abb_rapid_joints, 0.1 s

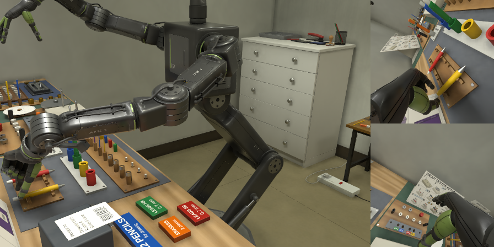R joints 106 37 -72 74 -108 90 -146, 606 -232 356, 0 0 -100, 100 0 0, 96, tips 15 -12 123, 21 106 124, 4 106 125, -13 107 122, -28 104 102. L joints 72 34 -69 44 109 -58 -94, 675 267 38, 40 4 -91, -14 99 -1, 15, tips 15 -26 124, 15 -68 126, 7 -44 74, -10 -40 66, -22 -39 60. Torso joints 378. Base. Camera 629 1128 505, -41 -84 -36, -90 44 0
T_ROB_R: MoveAbsJ [105.7,37.3,-71.8,74.3,-107.5,90.0,-145.8], vmax, fine, tool0;
T_ROB_R: g_MoveTo 96.0;
T_ROB_R: Set_thumb [14.9,-12.0,123.1];
T_ROB_R: Set_index [21.1,105.6,124.2];
T_ROB_R: Set_middle [3.9,106.3,125.3];
T_ROB_R: Set_ring [-12.6,106.7,121.6];
T_ROB_R: Set_little [-28.2,104.3,102.2];
T_ROB_L: MoveAbsJ [71.7,34.2,-69.3,43.7,108.6,-58.4,-94.4], vmax, fine, tool0;
T_ROB_L: g_MoveTo 14.7;
T_ROB_L: Set_thumb [14.8,-25.9,124.5];
T_ROB_L: Set_index [15.2,-67.6,125.8];
T_ROB_L: Set_middle [6.6,-43.6,73.7];
T_ROB_L: Set_ring [-10.2,-39.9,66.3];
T_ROB_L: Set_little [-21.7,-39.3,59.6];
Set_torso [378.1];
Set_base [0.0,0.0,0.0];

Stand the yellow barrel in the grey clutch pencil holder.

T_ROB_L: MoveAbsJ [71.5,34.1,-69.2,43.5,108.6,-58.3,-94.6], vmax, fine, tool0;
T_ROB_L: g_MoveTo 12.6;
T_ROB_L: Set_thumb [14.9,-28.4,124.5];
T_ROB_L: Set_index [15.1,-64.0,125.8];
T_ROB_L: Set_middle [6.6,-43.6,73.2];
T_ROB_L: Set_ring [-10.2,-39.8,66.3];
T_ROB_L: Set_little [-21.0,-39.4,59.0];
Set_base [0.0,-0.1,0.0];
